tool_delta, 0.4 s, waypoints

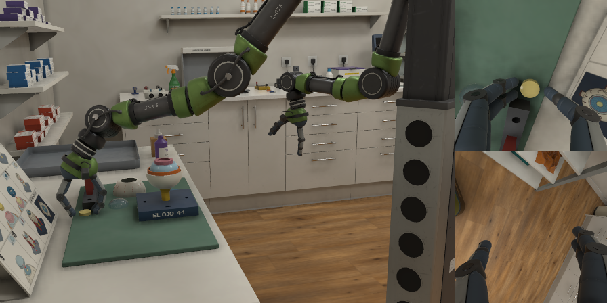R 216 389 1767, -30 91 30, -64 -42 64, 126, tips 0 -75 146, 12 74 147, -12 74 147. L -384 419 1150, 0 100 0, -92 1 -39, 41, tips 0 30 146, 12 -29 147, -12 -29 147. Base. Camera 448, -1 23 97, 100 2 0

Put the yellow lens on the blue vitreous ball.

R500500500i500500500m500500500 L500500500500500500489t500497500i500509500m500508500 B500500500
